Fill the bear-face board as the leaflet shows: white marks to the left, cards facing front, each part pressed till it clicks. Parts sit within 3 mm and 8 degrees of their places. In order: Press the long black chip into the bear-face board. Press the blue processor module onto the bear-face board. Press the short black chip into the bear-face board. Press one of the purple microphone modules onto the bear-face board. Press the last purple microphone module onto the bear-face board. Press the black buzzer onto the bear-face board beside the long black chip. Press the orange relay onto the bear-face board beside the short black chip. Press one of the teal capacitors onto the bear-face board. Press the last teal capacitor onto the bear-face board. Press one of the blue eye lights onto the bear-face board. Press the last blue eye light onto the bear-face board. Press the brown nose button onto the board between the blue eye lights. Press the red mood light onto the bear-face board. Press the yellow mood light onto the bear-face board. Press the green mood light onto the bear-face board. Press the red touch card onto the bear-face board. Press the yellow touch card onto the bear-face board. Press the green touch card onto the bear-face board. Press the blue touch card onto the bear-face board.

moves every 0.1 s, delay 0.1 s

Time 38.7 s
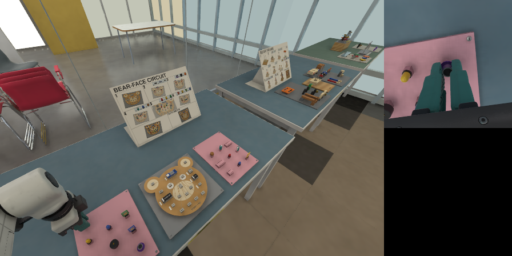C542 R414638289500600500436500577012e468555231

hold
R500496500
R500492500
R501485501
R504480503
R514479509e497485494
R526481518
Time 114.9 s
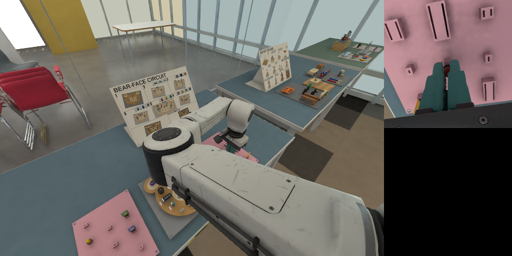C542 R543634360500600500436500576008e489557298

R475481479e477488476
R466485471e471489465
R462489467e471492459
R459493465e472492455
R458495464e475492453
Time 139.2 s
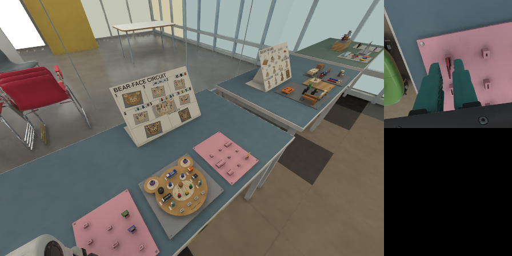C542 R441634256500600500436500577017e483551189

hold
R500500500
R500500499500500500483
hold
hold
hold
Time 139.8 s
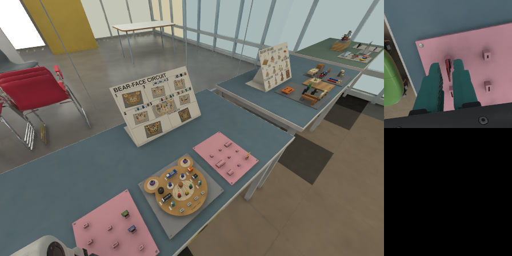C542 R441634256500600500436500577008e483551189

hold
hold
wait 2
R500496500
R501492501
R501485501
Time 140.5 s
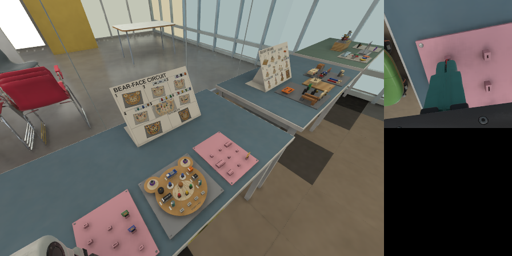C542 R441633256500600500436500577001e482550189

R503481502e498487498
R512480509e497487500
R522482518e495488504
R531485527
R537489531
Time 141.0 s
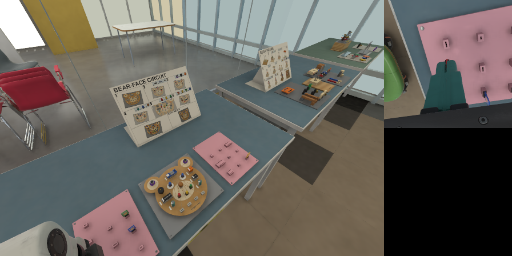C542 R447624262500600500436500577001e481545190

R540492533
R541495534
R541497534e487502525
R540499534
R540501534
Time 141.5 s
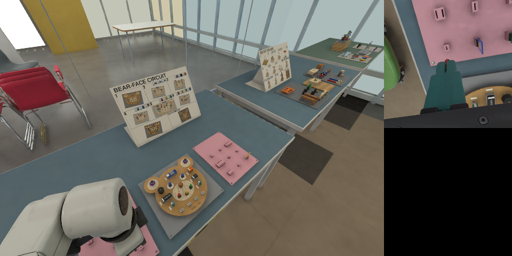C542 R468621280500600500436500577001e474546201

R541503534
R540505533
R537507531
R529511524
R521513517
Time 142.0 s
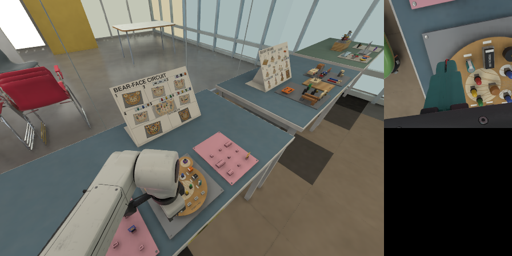C542 R488624297500600500436500577001e470553219

R511513509
R504511504e500504506
hold
R500501500
hold
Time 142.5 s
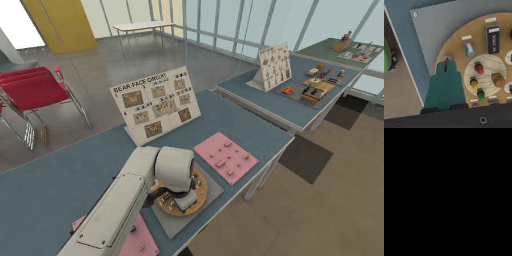C542 R492629301500600500436500577001e470556222

hold
R500501499
hold
R500503500
R500504500
R500505500
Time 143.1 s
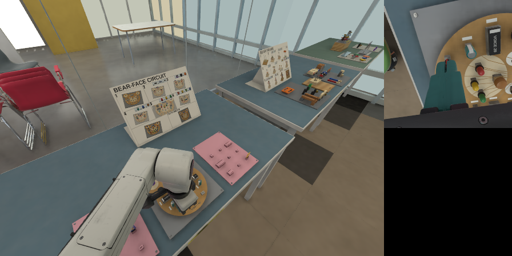C542 R492630300500600500436500577001e470557222

R500505500
R500506500
R500507500
hold
hold
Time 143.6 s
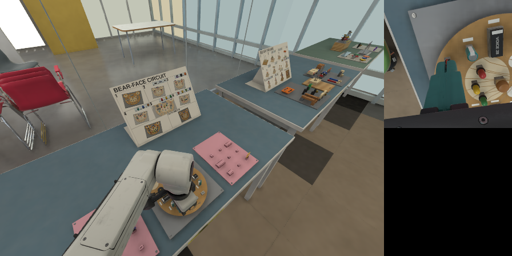C542 R492632300500600500436500577001e470558222

R500501500500500500512
R500500500
R500499500
hold
hold
hold
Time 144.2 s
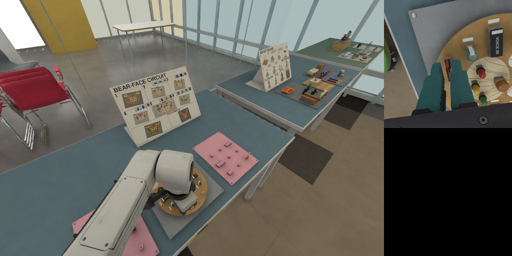C542 R492632300500600500436500577013e470558222

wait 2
R500494500
R501488500500500500506
R506482504
R512480509
R524482519
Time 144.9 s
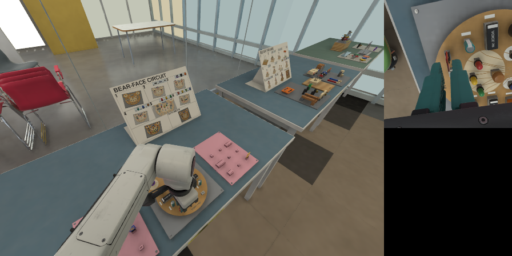C542 R494625302500600500436500577019e469555224

R534486527
R541490532
R543492533e501504555
R544495534
R544496535
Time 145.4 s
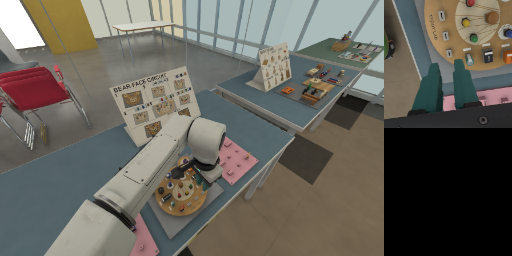C542 R515620319500600500436500577019e468557250

R544498535
R544499535
R544500534e521503555
R543501534
R543502535
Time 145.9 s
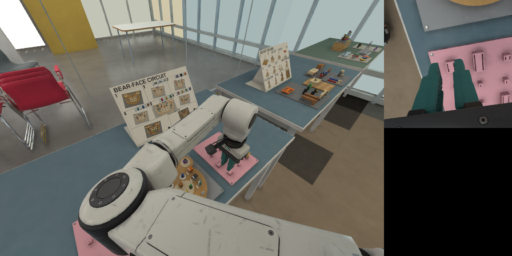C542 R537620337500600500436500577019e478560280

R544504535
R543506534
R541509533e535503540
R535512528
R527513522
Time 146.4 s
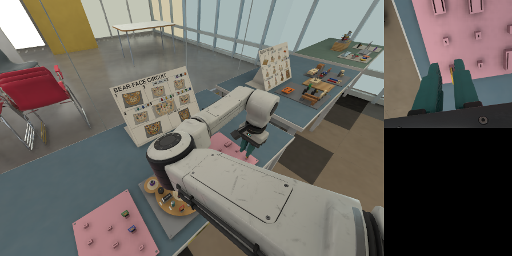C542 R559624355500600500436500577019e495563302

R516513512
R507511505
R501507501
R500502500500500500500
hold
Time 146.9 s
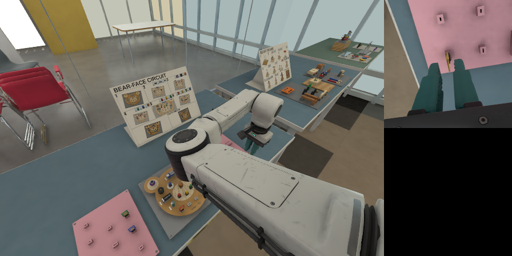C542 R563629358500600500436500577019e500566305

hold
R500507500
R500514500
R500515500
R500511500
hold
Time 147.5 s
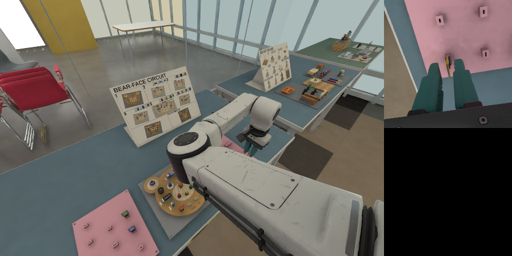C542 R563634358500600500436500577019e501568304

hold
hold
R500500500500500500481
hold
hold
hold
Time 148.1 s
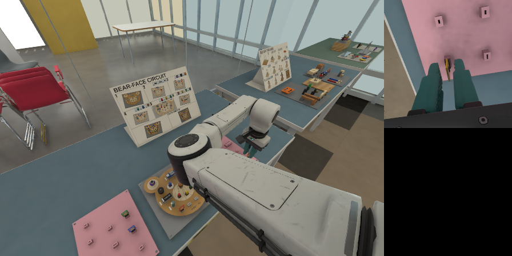C542 R563635358500600500436500577012e501569304

hold
hold
hold
hold
R500496500
R500491500
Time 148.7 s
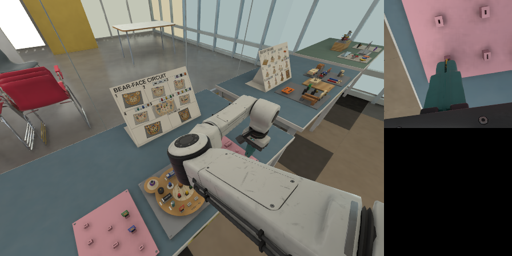C542 R563634358500600500436500577001e501568304

R499485499e496491502
R496480497e492488500
R486479489e483489491
R474480480e474491480
R465485472e467494469
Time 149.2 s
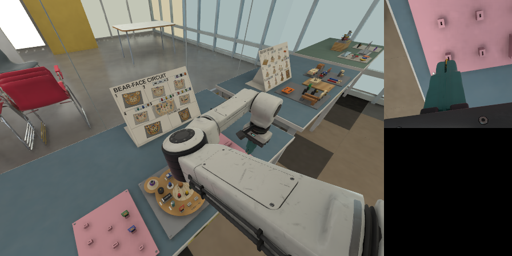C542 R559625355500600500436500577001e494563301

R460488468e466495462
R458492466e466495457
R457494466
R457497465
R457497466
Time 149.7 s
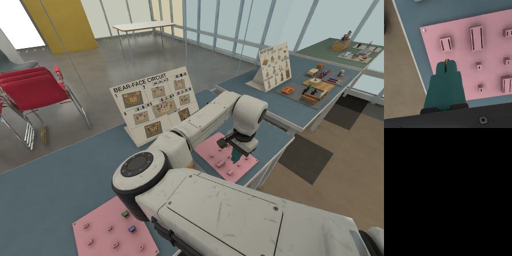C542 R538621338500600500436500577001e477561277

R457499466e477493448
R457501466e481492447
R457502466e485492446
R457503466e489492445
R458506466e493493446
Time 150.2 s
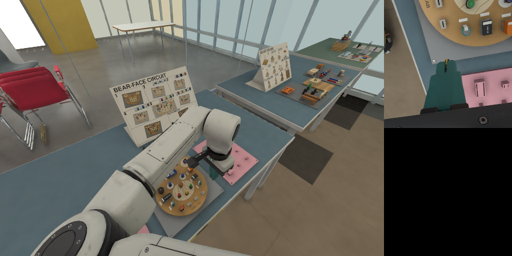C542 R515621320500600500436500577001e468557248

R461509468e497495449
R468512474e500497460
R476514482
R487514490
R495512496
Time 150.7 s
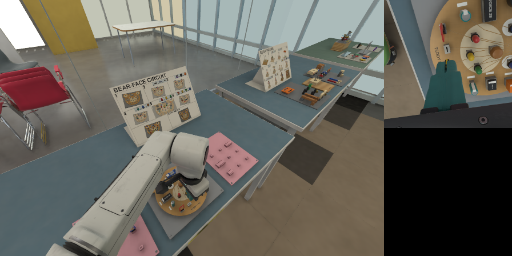C542 R499627306500600500436500577001e469557230

hold
R501502500
hold
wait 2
R500500500
R500501501
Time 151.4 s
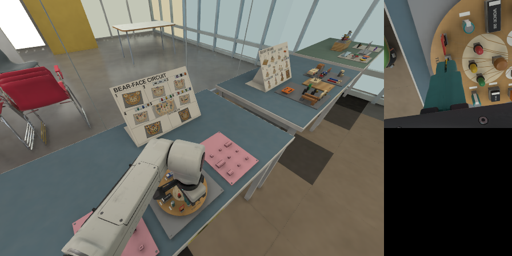C542 R498629306500600500436500577001e469558229

R500503500
R500504500
R500505500
R500506500
R500506500
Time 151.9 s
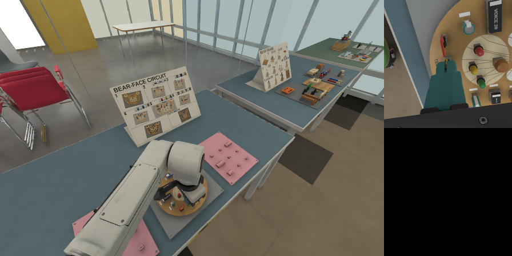C542 R498631306500600500436500577001e469559230

R500506500
R500505500
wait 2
R500502500500500500512
R500500500
R500499500
hold
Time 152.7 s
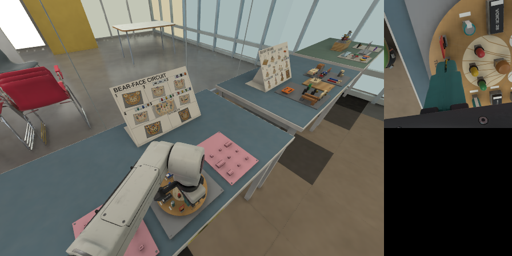C542 R498632306500600500436500577006e469559230

hold
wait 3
R500495500
R499489499500500500506
R495484499
R488482498
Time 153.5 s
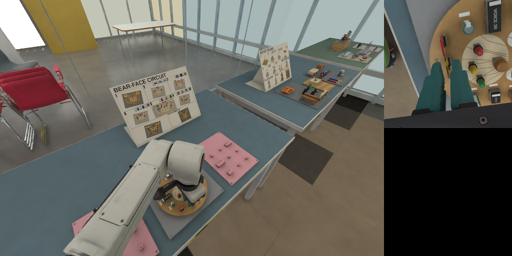C542 R498629305500600500436500577013e469557229

R474484496
R460488494
R452492492500499500500
R448495491e500487483
R446498492
